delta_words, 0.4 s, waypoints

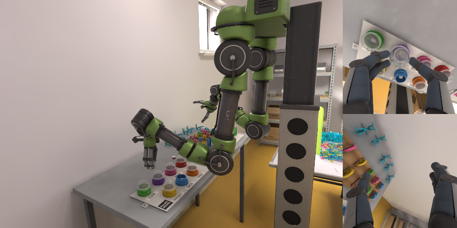R 182 308 1463, -56 43 71, -27 -90 34, 126, tips 0 -75 146, 12 74 147, -12 74 147. L -115 421 903, -1 100 0, 23 0 97, 39, tips 0 28 145, 12 -29 146, -12 -27 146. Base. Camera 532, -1 21 98, 100 6 0

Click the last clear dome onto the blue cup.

R right 0i500500500m500500500 L right 107 down 8 near 11 cw 1 close 15t500490497i500508498m500507498 B500500500
